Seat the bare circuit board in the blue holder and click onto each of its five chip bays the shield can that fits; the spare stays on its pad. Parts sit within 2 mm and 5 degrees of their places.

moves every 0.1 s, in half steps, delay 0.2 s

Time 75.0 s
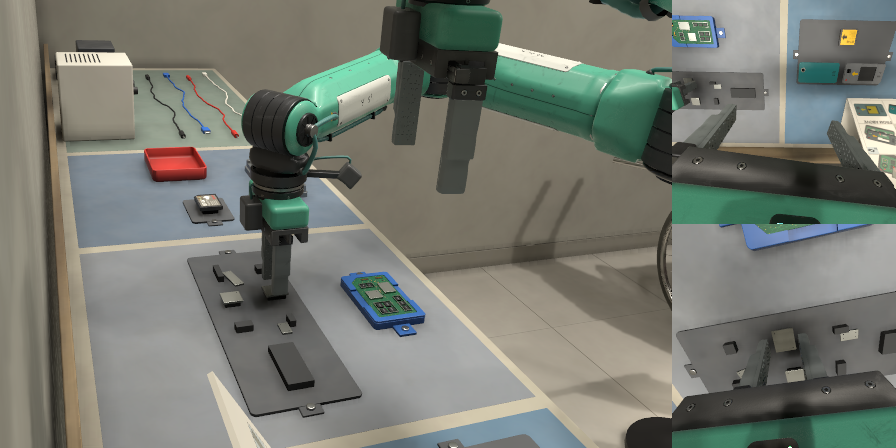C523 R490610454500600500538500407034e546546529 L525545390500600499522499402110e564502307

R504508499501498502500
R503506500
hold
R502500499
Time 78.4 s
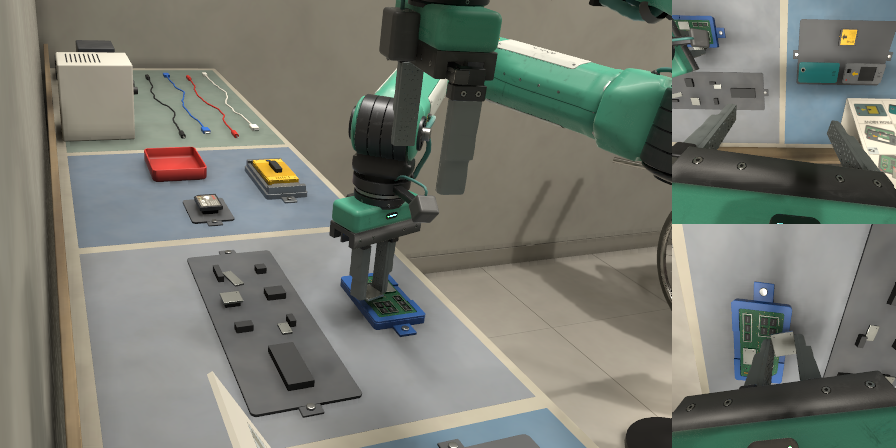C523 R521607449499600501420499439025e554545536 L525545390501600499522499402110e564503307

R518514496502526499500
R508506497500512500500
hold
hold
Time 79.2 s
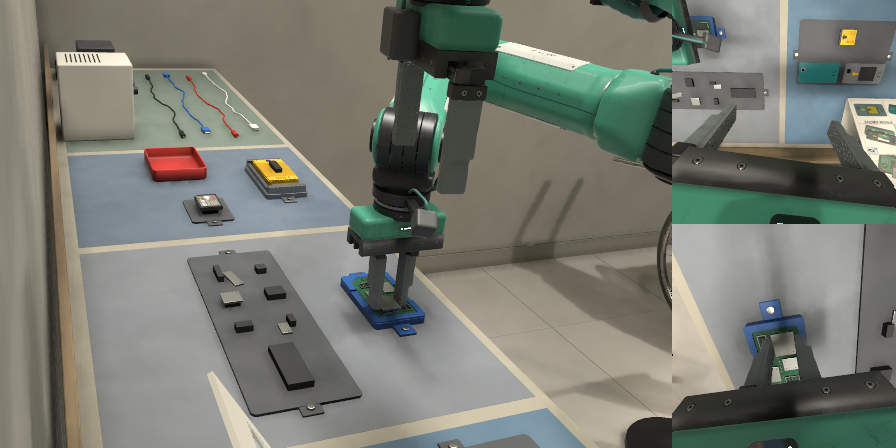C523 R526611448499600501408499462025e554546537 L525545390500600499522499402110e564503307

hold
hold
R502498499500500500510
R502498499500500500505
hold
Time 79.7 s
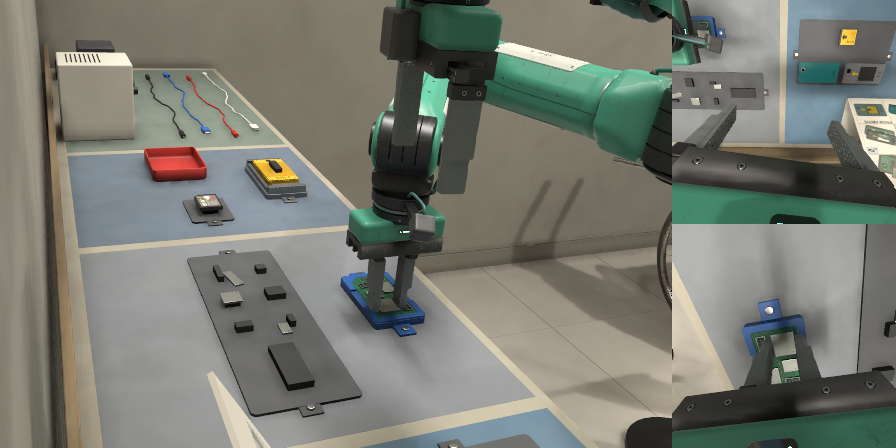C523 R526611448499600502407499463025e554547537 L525545390500600499522499402110e564503307

hold
hold
R503492498
R502488499
R502490499
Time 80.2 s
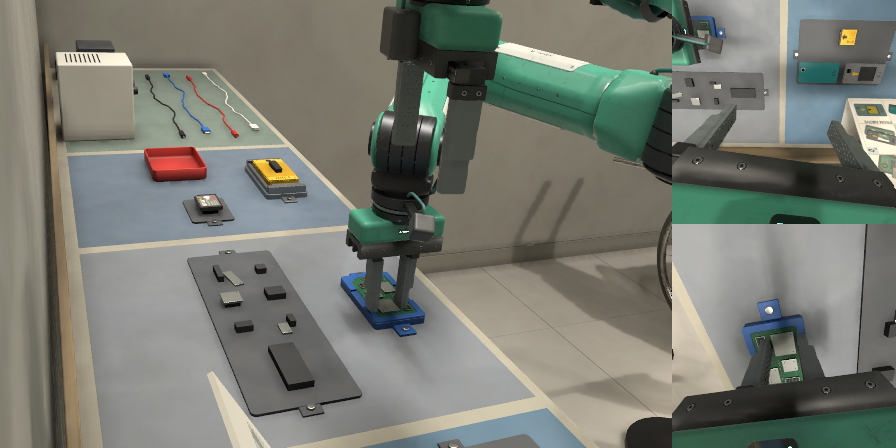C523 R526611448499600502407499463030e554547537 L525545390500600499522499402110e564503307

hold
hold
R502496499500500500469
hold
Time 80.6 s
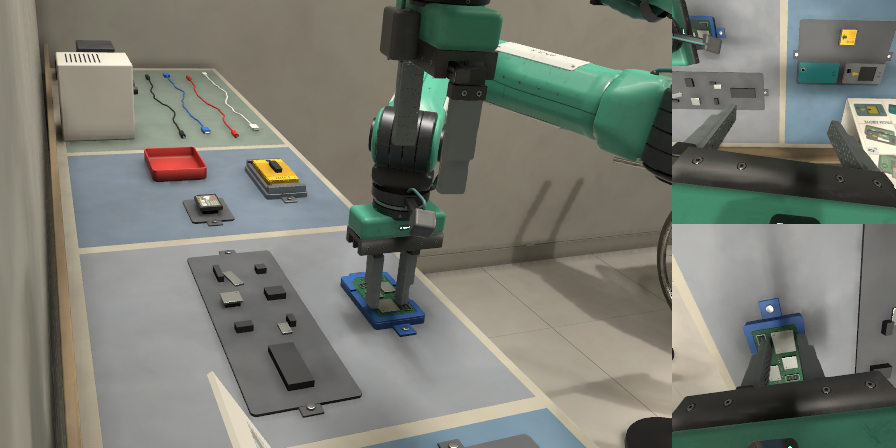C523 R526610448499600502407499463030e554546537 L525545390500600499522499402110e564503307

hold
hold
R503500498
R503504498
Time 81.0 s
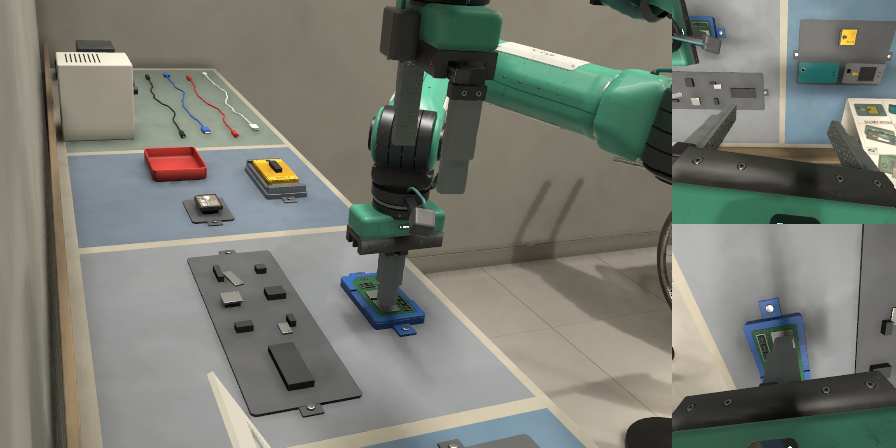C523 R526610448499600501407500463000e554546537 L525545390500600499522499402110e564503307

R502508499
R502512499
R504514499
R504518499
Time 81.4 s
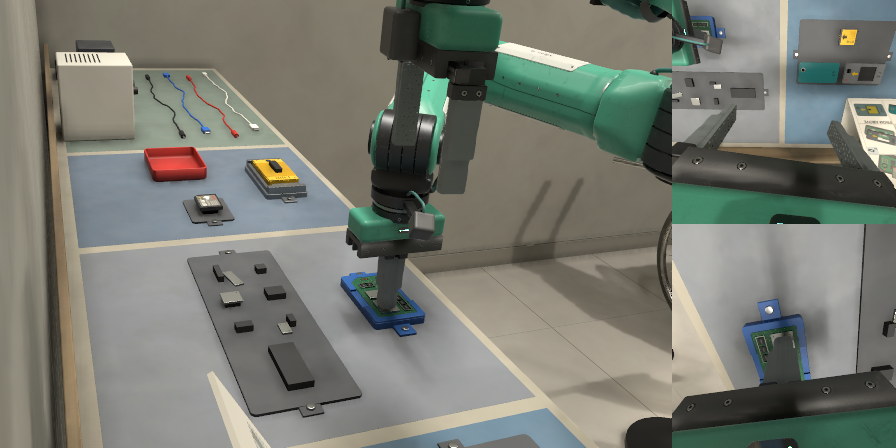C523 R526611448499600501407499463000e554547536 L525545390500600499522499402110e564503307

R503522500
R503524500
hold
hold
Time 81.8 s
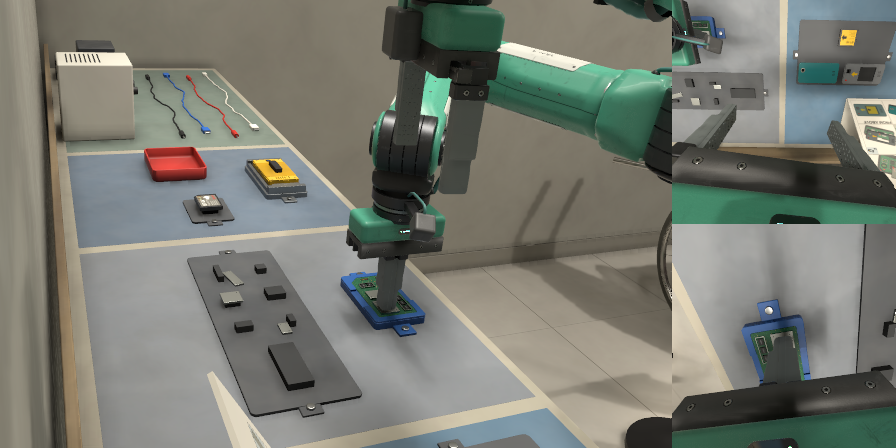C523 R526611448498600501407499463000e554547537 L525545390500600499522499402110e563503307

R503504500
R500490500500502500500e500490500
R487478506500514500500
R472472510500528500500
R460480514500536500500
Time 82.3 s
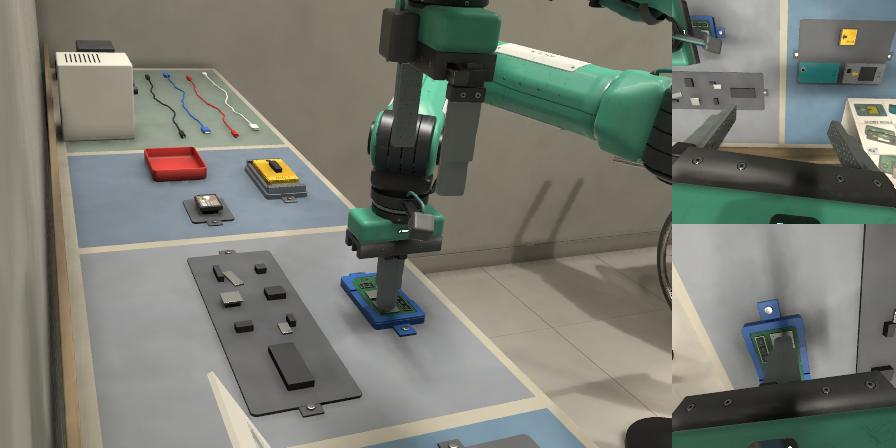C523 R526611448499600501407499463000e554546537 L524545390501600499522499402110e563503308

R453488514500538500540
R451496516500536500540
R453498514501536502536
R453498514501536502500
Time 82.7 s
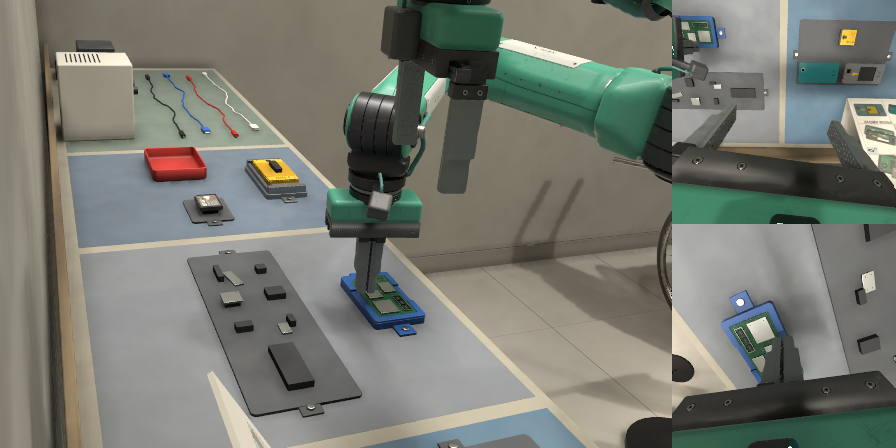C523 R518607451499600501401499486012e554545537 L525544390500600499522499402110e564502307

R452498513500536500500
R450498514500538500500
R451498516501538502500e488492489
R451498516501536502500
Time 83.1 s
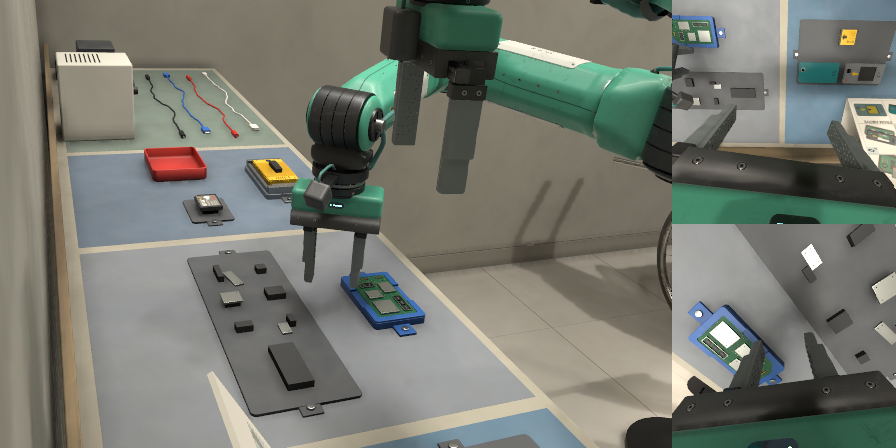C523 R507607454500600501401500513048e553545536 L525545390500600499522499402110e564502307

R453498514498536501500
R453498514498536501500
R451498516501536502500
R450498514501536502500
